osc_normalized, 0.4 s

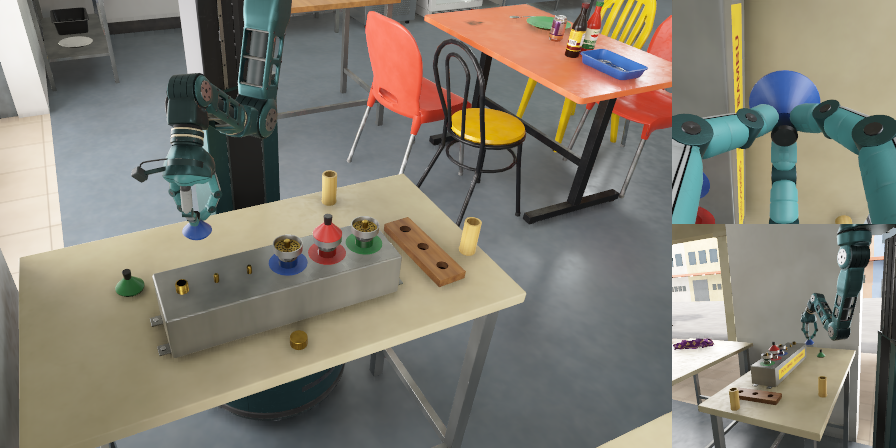R 264 -348 172, 0 -1 -100, -73 68 0, 11, tips 0 -14 151, 12 7 151, -12 7 152. Base. Camera 1113 -775 831, -58 56 -59, 68 74 3

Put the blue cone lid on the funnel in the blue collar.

[0.439, 0.281, 0.222, 0.005, 0.002, 0.395, 1.00, 0.000, 0.000, 0.000, 0.000, 0.000, 0.000, 0.000, 0.000, 0.000, 0.000, 0.000, 0.000]
